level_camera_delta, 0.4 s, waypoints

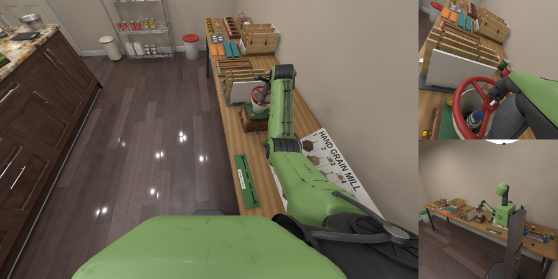R 285 501 577, -3 100 1, 38 0 92, 78, tips 15 0 125, 23 92 126, 6 92 126, -10 43 56. Base. Head 0 58. Camera 734, 0 85 53, 100 0 0

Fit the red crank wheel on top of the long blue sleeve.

R499503500500500500485t500507501i500496500m500496500r500500500 B500500500
